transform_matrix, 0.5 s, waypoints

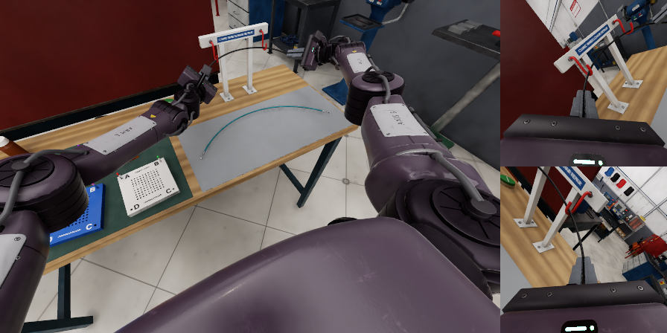R 761 -574 160, 88 35 -31, 46 -58 67, 4. L 770 -214 175, 83 -56 -8, -47 -59 -66, 3. Camera 121 -39 530, 51 -27 -82, -48 -88 0
right matrix: -0.059 0.462 0.885 0.761 0.738 -0.577 0.350 -0.574 0.672 0.674 -0.307 0.160; gripper: 0.004
left matrix: -0.315 -0.467 0.826 0.770 -0.581 -0.594 -0.557 -0.214 0.751 -0.655 -0.084 0.175; gripper: 0.003

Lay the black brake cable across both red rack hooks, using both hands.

right matrix: -0.060 0.462 0.885 0.762 0.738 -0.576 0.351 -0.574 0.672 0.674 -0.307 0.161; gripper: 0.022
left matrix: -0.315 -0.466 0.827 0.770 -0.581 -0.594 -0.556 -0.214 0.751 -0.655 -0.084 0.175; gripper: 0.022
